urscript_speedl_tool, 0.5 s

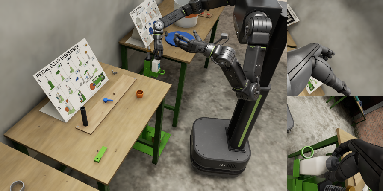R 117 1023 1543, -27 96 -8, 32 1 -95, 41, tips 13 12 105, 20 66 105, 5 66 106, -8 33 55, -18 33 50. L 201 584 1067, -45 -16 88, 88 6 47, 81, tips 13 10 103, 18 -89 104, 3 -89 105, -11 -90 102, -24 -88 86. Base. Camera 1934, 2 67 74, 100 -3 0

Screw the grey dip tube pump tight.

speedl(in_tool([0.001, 0.000, -0.001, -0.03, -0.01, -0.08]), a=5) # right
rq_move(127) # right
set_thumb([0.000, 0.000, 0.000]) # right
set_index([0.000, 0.000, 0.000]) # right
set_middle([0.000, 0.000, 0.000]) # right
set_ring([0.000, 0.000, 0.000]) # right
set_little([0.000, 0.000, 0.000]) # right
speedl(in_tool([0.000, -0.001, -0.001, 0.00, 0.00, 0.00]), a=5) # left
rq_move(0) # left
set_thumb([0.000, 0.000, 0.000]) # left
set_index([0.000, 0.000, 0.000]) # left
set_middle([0.000, 0.000, 0.000]) # left
set_ring([0.000, 0.000, 0.000]) # left
set_little([0.000, 0.000, 0.000]) # left
set_base([0.000, 0.000, 0.000])
